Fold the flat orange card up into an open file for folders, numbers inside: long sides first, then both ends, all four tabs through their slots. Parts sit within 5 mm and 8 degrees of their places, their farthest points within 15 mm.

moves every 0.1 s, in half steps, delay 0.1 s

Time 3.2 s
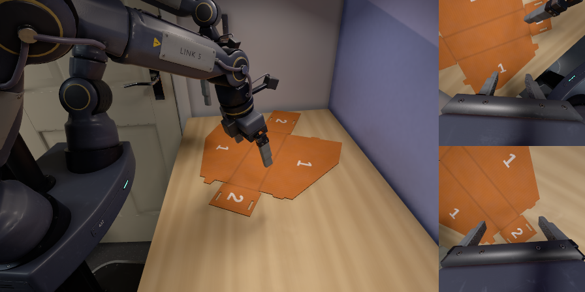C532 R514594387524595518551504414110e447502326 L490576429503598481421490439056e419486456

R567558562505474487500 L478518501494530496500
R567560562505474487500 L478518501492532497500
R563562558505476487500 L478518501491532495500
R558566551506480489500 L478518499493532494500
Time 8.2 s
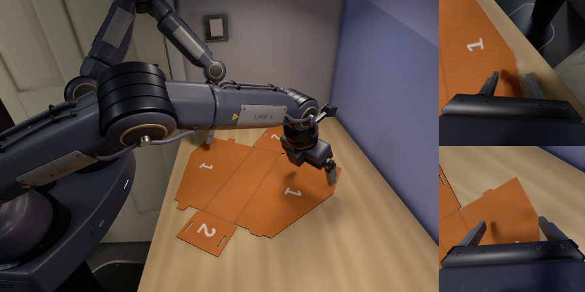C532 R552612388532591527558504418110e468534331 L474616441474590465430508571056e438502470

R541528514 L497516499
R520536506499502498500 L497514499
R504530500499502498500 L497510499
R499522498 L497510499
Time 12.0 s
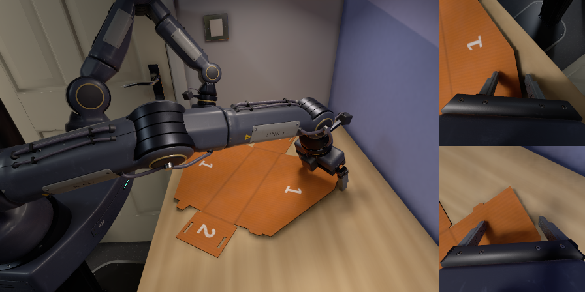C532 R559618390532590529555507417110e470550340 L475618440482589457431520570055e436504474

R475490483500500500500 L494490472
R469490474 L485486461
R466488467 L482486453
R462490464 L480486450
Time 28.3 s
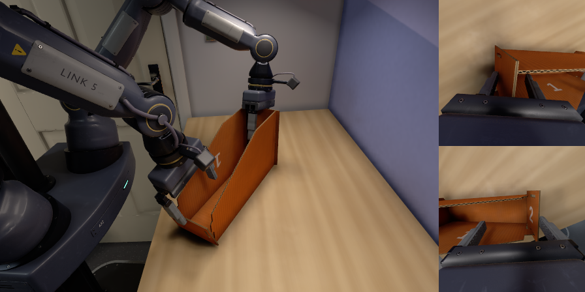C532 R480598354521596517448526419110e423488308 L517596410489596473448471420055e456503442

R512496523
R510498517
R508498514
R507498512
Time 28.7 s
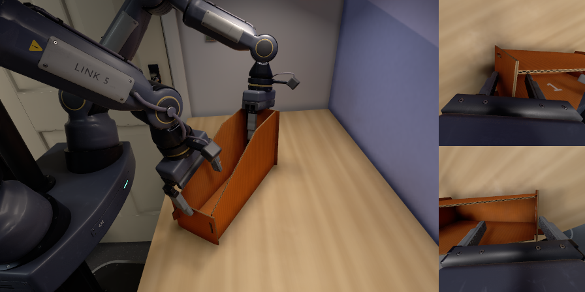C532 R482597359522596518448527419110e425489310 L517596410489596473448471420055e456503442

hold
hold
R496492495 L498494501
R488480483 L503476507
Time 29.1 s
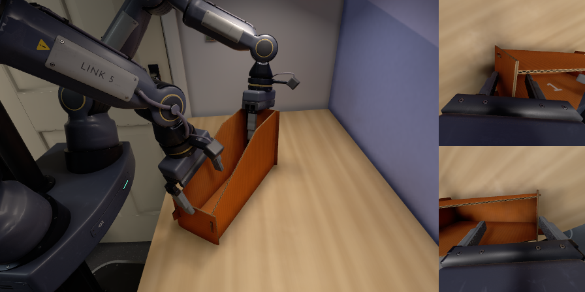C532 R483597359521596517448526419110e426489311 L517596410489596473448471420055e456503442

R481454476 L506446515
R478430475 L508418518
R470416476 L506404519
R461412476 L506400524
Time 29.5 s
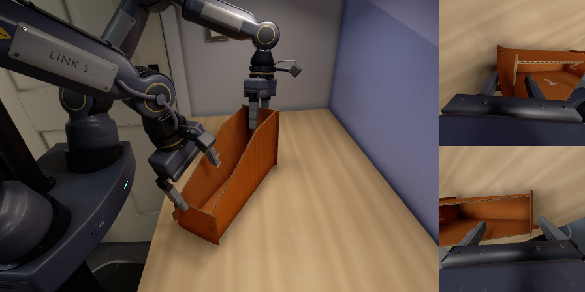C532 R480586355522596518448527419110e413485304 L518584413489596473448471420055e452500443

R444422472 L504410540
R434434470500500500500 L503420556
R438450473 L499442562
R449462479 L497458554
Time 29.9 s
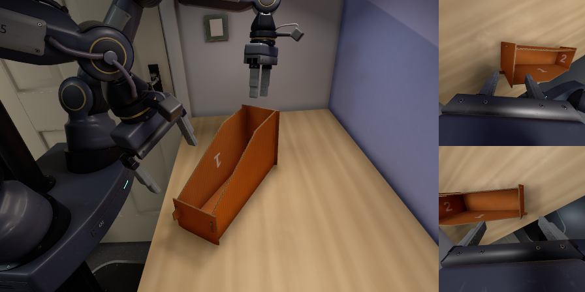C532 R470572350523596518448528419110e397483300 L519568420489596473448471420055e449498445

R468478488 L497478532
R489492494 L499494512
L498500501
hold
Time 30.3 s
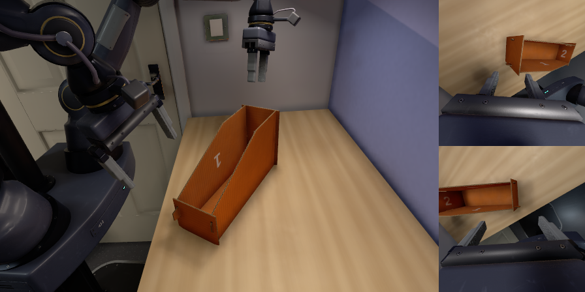C532 R463567347522596518448528419110e387483298 L519562428489595472448471420055e448498447

hold
hold
R498500501
hold
hold
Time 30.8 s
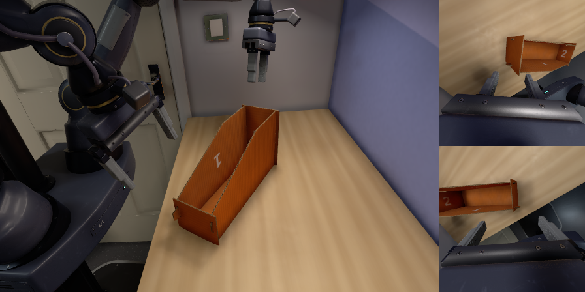C532 R463567347522596518448527419110e387483298 L519562428489596473448471420055e448498447

hold
hold
hold
hold
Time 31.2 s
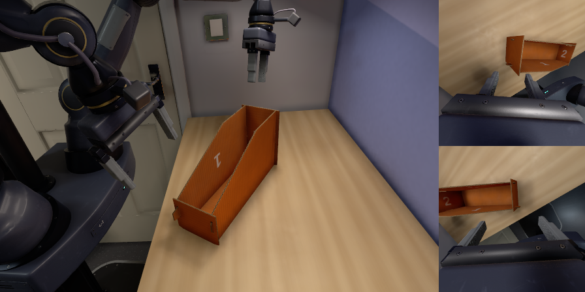C532 R463567347522596518448527419110e387483298 L519562428489596473448471420055e448498447

hold
hold
hold
hold
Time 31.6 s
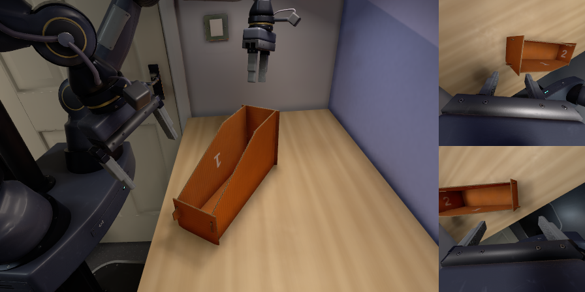C532 R463567347522596518448527419110e387483298 L519562428489596473448471420055e448498447

done
